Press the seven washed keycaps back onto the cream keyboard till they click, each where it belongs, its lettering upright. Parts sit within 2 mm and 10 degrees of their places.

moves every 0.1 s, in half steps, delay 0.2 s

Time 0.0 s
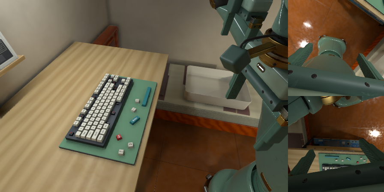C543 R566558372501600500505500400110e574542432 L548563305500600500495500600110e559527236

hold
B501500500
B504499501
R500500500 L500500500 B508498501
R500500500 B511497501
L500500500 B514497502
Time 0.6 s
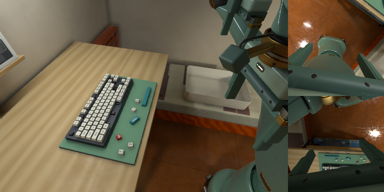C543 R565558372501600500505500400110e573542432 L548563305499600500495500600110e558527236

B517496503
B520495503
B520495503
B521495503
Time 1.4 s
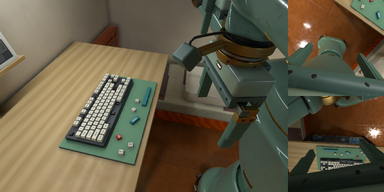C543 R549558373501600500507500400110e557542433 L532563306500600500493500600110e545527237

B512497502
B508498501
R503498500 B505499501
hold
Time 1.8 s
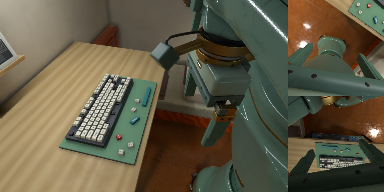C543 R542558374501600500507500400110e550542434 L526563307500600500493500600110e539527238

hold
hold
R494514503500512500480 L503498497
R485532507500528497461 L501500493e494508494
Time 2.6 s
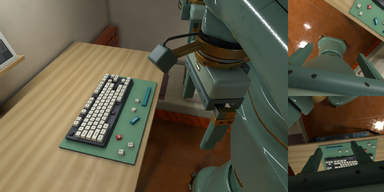C543 R537567376504600499480500402057e546548436 L526563305500600500493500600110e537528236

R428632531493612493500 L504498470
R428638534491612494500 L504500470
R428636534491612497500 L504500470
R431628533492606500500 L502498472
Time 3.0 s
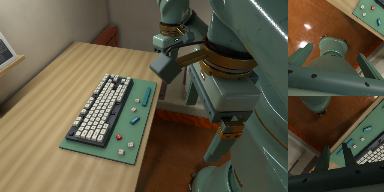C543 R523593381507599491418501443031e546568444 L526563299499600500493500600110e538529231

R441614529493590502500 L502498475
R455598523494568503500 L503498477
R473570513497540503500 L504500484
R487546507499520504500 L503498489
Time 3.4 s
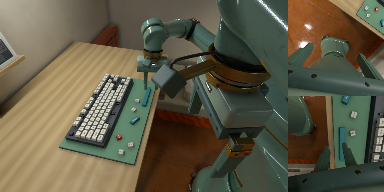C543 R509619387500599483400502509031e555580449 L527563294500600500493500600110e540530226

R496522504
R499506501
hold
hold
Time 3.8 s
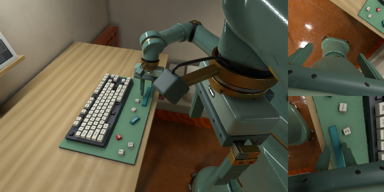C543 R507627389496598483403500523031e559583450 L527563292500600500493500600110e541530224

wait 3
R503496500
L503498500
hold
hold
R500500500
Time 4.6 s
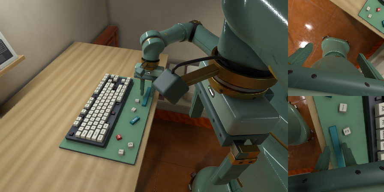C543 R507627389496598483403500522031e559582450 L527563292500600500493500600110e541530224

R499506499
R500516497501502499500
R500516497
R500508497
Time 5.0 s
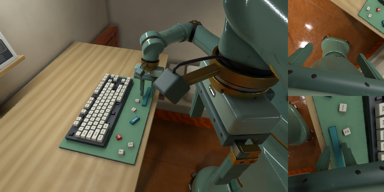C543 R507628389496598483403500523031e559583450 L527563292500600500493500600110e541530224

hold
hold
R500500500500500500493
hold
hold
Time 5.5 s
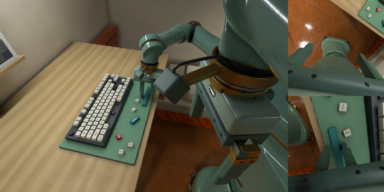C543 R506630388496599483403500523031e558583450 L527563292500600500493500600110e541530224

hold
R503498500500500500489
hold
hold
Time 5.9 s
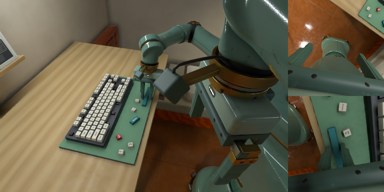C543 R506630388496599483403500523024e558583450 L527563292500600500493500600110e541530224

hold
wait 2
R500482500
R499464499
R491448492
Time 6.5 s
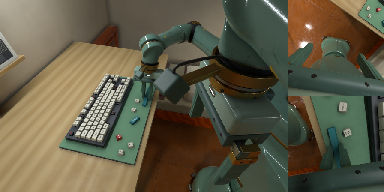C543 R506630388497599483403501523016e558583450 L527563292500600500493500600110e541530224

R481444482
R458456462e436490474
R436476443
R414490425500498503500
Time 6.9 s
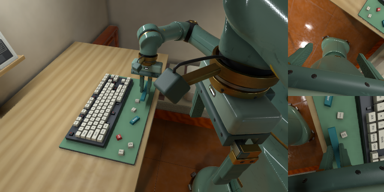C543 R504619386496599483403500523016e554582448 L527563292500600500493500600110e541530224

R403500416
R406506419
R417510428
R441512448500500503500
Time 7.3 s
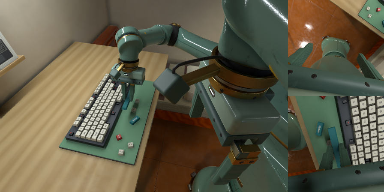C543 R486618370497599483403501522016e533581437 L527563292500600500493500600110e541530224

R463512467
R483508486
hold
hold
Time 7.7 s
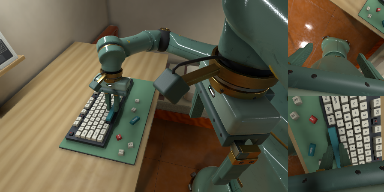C543 R475620360496599483403500522016e521582425 L527563292500600500493500600110e541530224

hold
R501502499
R500506497
R501508499
R500506500
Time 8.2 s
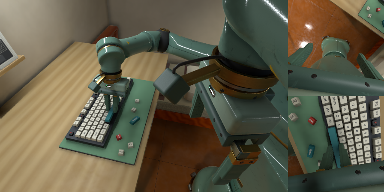C543 R474621360496598483403500522016e521582424 L527563292500600500493500600110e541530224

hold
R501500501500500500515
R503500500500500500503
hold
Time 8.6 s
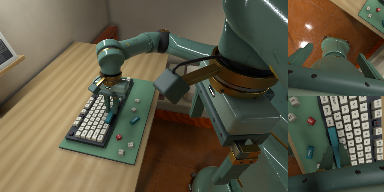C543 R474622360496598483403500522016e521583424 L527563292500600500493500600110e541530224

R501494499
R500492500500500500487
R500492500
hold
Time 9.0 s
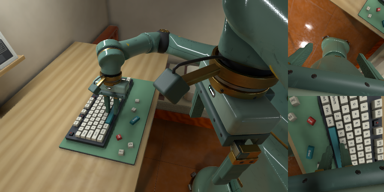C543 R474622360496598483403500522019e521583424 L527563292500600500493500600110e541530224

R503504500
R503510500
R501508501
hold
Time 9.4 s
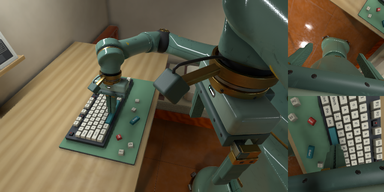C543 R474622360496598483403500522002e521583424 L527563292500600500493500600110e541530224

hold
R501492499500498500500
R504482493500494500529
R510474473500480500500
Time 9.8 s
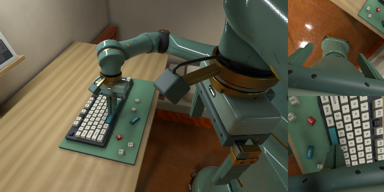C543 R474622360496598483403500522002e521583424 L527563292500600500493500600110e541530224

R519474452500462500500
R527484426500440500500
R534498410501426499500
R533520415501428499500
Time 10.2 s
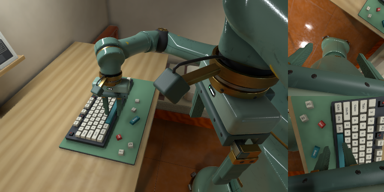C543 R477618353499598483400500503031e519581421 L527563292500600500493500600110e541530224

R527536435500444500500
R516540463499466501500
R510534481499484501500
R503520494
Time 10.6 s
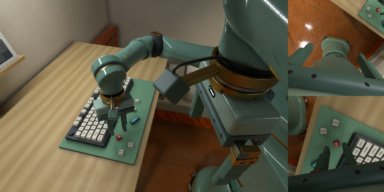C543 R483623338507599485409500458031e512580410 L527563292500600500493500600110e541530224

hold
hold
hold
R501510501
R501518501500500500493
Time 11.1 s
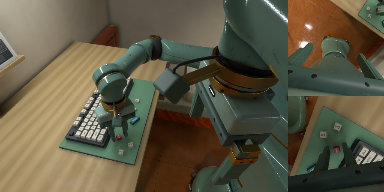C543 R483627336508599485411500455031e511582409 L527563292500600500493500600110e541530224

R501514501
hold
R501498501
R501498501500502500489
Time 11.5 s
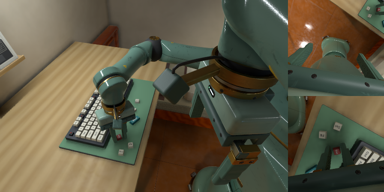C543 R483629337508599485411500455024e511584409 L527563292500600500493500600110e541530224

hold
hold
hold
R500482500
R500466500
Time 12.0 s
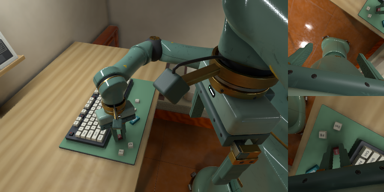C543 R483629337508599485410500456016e512584409 L527563292500600500493500600110e541530224

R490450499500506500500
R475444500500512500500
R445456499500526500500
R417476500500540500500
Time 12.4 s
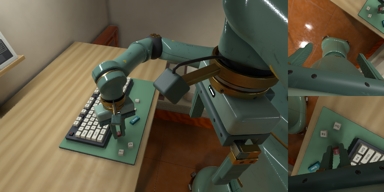C543 R482624337507599485410500457016e511580409 L527563292500600500493500600110e541530224

R391492500500552500500
R378498502500560503500
R380506503500558503500
R393510501500552503500
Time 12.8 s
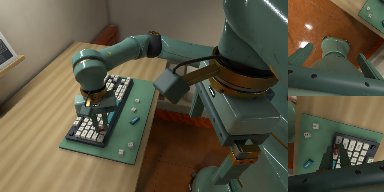C543 R466617336505598483402501481016e508576401 L527563292500600500493500600110e541530224

R421512501500538503500
R451510502501526504500
R477506503
hold
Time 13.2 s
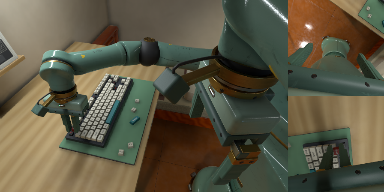C543 R445619336499598482401502517016e505575387 L527563292500600500493500600110e541530224

hold
R500500500
hold
R501500499
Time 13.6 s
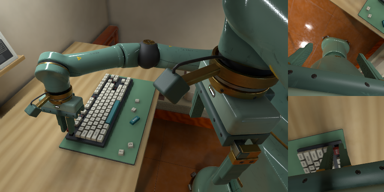C543 R442620337497598483402500522016e505576384 L527563292500600500493500600110e541530224

R501504499
R500508497
R500510497
R501508499
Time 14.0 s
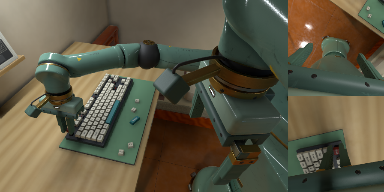C543 R442621336496598483402500522016e504576384 L527563292500600500493500600110e541530224

hold
R501500501499502501503
hold
R501498499500500500500
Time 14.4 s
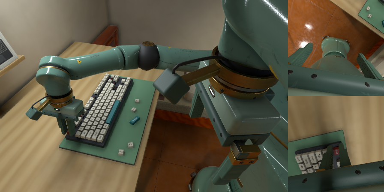C543 R442623336496598483403500522016e504577384 L527563292500600500493500600110e541530224

R501494499
R501490499
hold
hold
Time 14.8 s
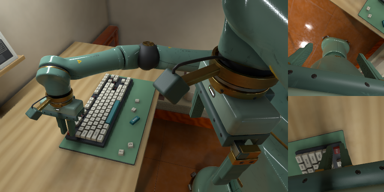C543 R442622336496598483403500523019e504577384 L527563292500600500493500600110e541530224

hold
R500498500500500500488
hold
hold
